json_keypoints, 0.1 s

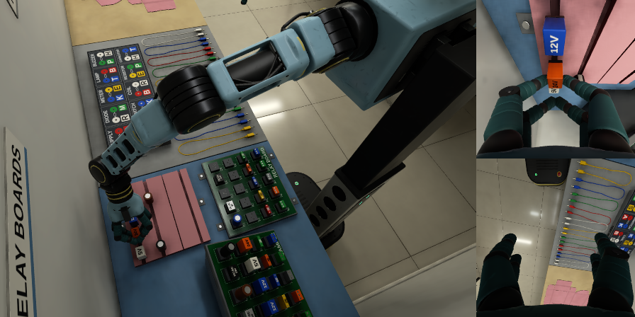R 461 84 1183, 0 0 -100, 0 100 0, 112, tips 19 -66 131, 19 66 131, -19 66 131, -19 -66 131. L 82 697 870, -49 10 -87, -19 -98 0, 15, tips 19 15 130, 19 -16 130, -19 -5 126, -19 5 126. Base. Camera -224 670 1684, 39 -36 -85, -55 -83 10
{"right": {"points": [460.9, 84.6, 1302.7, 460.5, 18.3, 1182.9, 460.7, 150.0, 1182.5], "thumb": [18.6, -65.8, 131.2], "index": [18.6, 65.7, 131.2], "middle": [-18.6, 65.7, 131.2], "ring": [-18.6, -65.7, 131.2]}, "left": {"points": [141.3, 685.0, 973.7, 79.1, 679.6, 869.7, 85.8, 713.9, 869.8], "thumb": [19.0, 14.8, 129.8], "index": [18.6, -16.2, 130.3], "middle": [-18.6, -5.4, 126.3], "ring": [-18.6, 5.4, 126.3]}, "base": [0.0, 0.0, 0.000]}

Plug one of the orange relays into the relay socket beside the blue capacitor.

{"right": {"points": [460.6, 83.9, 1302.9, 460.3, 17.8, 1183.0, 460.5, 149.5, 1182.7]}, "left": {"points": [130.0, 653.6, 1006.7, 69.3, 655.4, 902.7, 73.2, 675.0, 902.8], "thumb": [19.0, -3.2, 121.8], "index": [18.6, 11.7, 116.3], "middle": [-18.6, 9.6, 118.3], "ring": [-18.6, -9.6, 118.3]}, "base": [0.0, -0.2, 0.000]}
